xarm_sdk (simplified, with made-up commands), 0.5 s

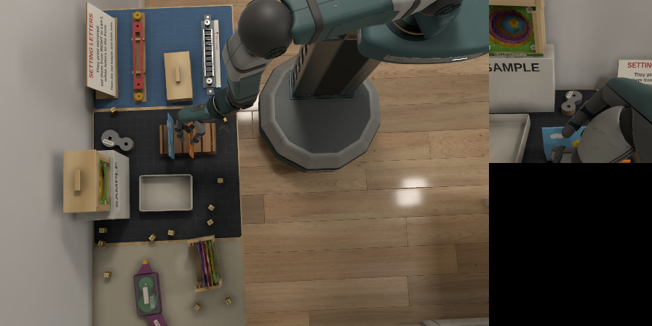R 258 -521 158, 57 -23 -79, -38 -93 0, 6, tips 15 32 124, 15 62 125, 7 44 74. Base. Camera 479 -376 1398, -12 1 -99, 3 100 1
arm.set_servo_cartesian([258.1, -521.4, 157.6, 179.9, -38.1, -22.2])
arm.set_gripper_position(53)
arm.move_thumb(15.4, 31.8, 124.0)
arm.move_index(15.4, 62.0, 125.5)
arm.move_middle(6.6, 43.6, 74.0)
base.move(0.0, 0.0, 0.0)

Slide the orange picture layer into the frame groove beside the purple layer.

arm.set_servo_cartesian([260.2, -522.1, 122.0, 180.0, -38.2, -22.2])
arm.set_gripper_position(0)
arm.move_thumb(14.5, 38.3, 124.0)
arm.move_index(16.1, 52.7, 125.7)
arm.move_middle(6.5, 43.7, 73.7)
base.move(0.1, 0.0, 0.0)
